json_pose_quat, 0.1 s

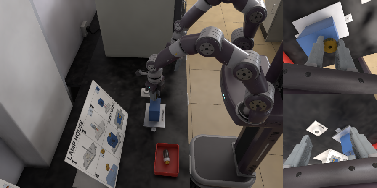R 417 -155 169, 21 31 -93, -82 58 0, 78. L 489 53 134, 0 -1 -100, -53 -85 1, 26. Base. Camera 438 856 1047, 10 -66 -74, -99 -10 -4
{"right": {"position": [0.417, -0.155, 0.169], "rotation": [0.169, -0.451, 0.872, 0.089], "gripper": 0.078}, "left": {"position": [0.489, 0.053, 0.134], "rotation": [0.004, 0.961, -0.275, -0.001], "gripper": 0.026}, "base": [0.000, 0.000, 0.000]}

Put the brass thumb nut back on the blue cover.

{"right": {"position": [0.417, -0.154, 0.169]}, "left": {"position": [0.488, 0.052, 0.133], "rotation": [0.000, 0.961, -0.275, -0.002], "gripper": 0.016}}
